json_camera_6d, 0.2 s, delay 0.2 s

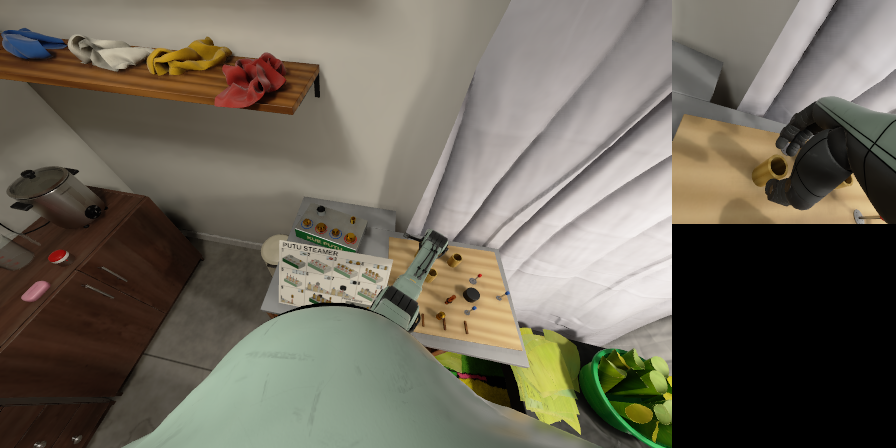R 398 115 1052, -2 60 80, 60 -64 49, 46, tips 19 24 148, 31 88 150, 8 88 150, -13 48 79. Base. Camera 1767, 2 -60 -80
{"arm": {"position": [0.398, 0.115, 1.052], "rotation": [-0.802, -0.488, 0.344, 0.597, -0.636, 0.489], "gripper": 0.046, "thumb": [0.019, 0.024, 0.148], "index": [0.031, 0.088, 0.150], "middle": [0.008, 0.088, 0.150], "ring": [-0.013, 0.048, 0.079]}, "base": [0.000, 0.000, 0.000]}

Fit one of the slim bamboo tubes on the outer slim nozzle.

{"arm": {"position": [0.397, 0.129, 1.070], "rotation": [-0.802, -0.488, 0.344, 0.597, -0.635, 0.490], "gripper": 0.046, "thumb": [0.019, 0.023, 0.148], "index": [0.031, 0.088, 0.150], "middle": [0.008, 0.088, 0.150], "ring": [-0.013, 0.048, 0.080]}, "base": [0.000, 0.000, 0.000]}
